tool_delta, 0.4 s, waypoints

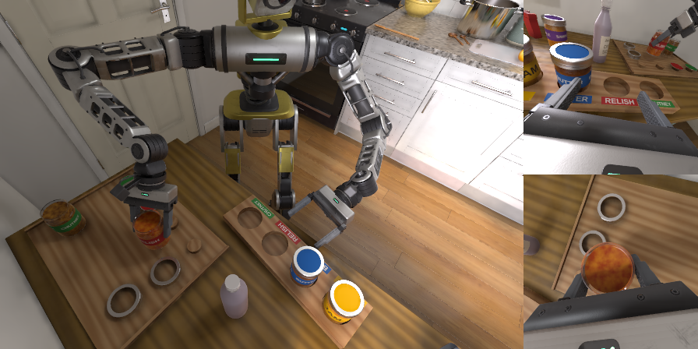R -253 574 303, -9 87 -49, -99 0 17, 69. L 138 595 327, -80 29 -52, -54 -1 84, 101. Base. Camera 674, 3 76 65, 100 -4 0

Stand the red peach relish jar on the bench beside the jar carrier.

R392412443510501485493 L515643566469499509500 B500500500
